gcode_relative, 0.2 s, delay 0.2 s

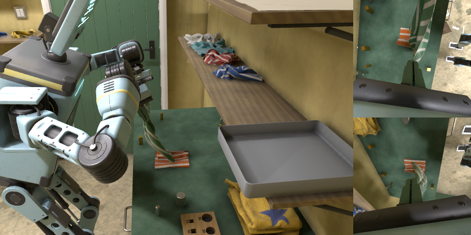R 401 -138 1117, 35 25 -90, -91 -12 -39, 2. L 407 123 1074, 30 -30 -91, -95 5 -32, 2. Base. Camera 419 -1055 1600, 9 88 -47, 99 -10 0

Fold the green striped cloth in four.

T1 G91 G1 X1.0 Y6.1 Z4.6 A0.0 B0.0 C0.6 S1.2
T2 G91 G1 X1.0 Y5.0 Z2.5 A0.0 B0.0 C0.0 S0.5
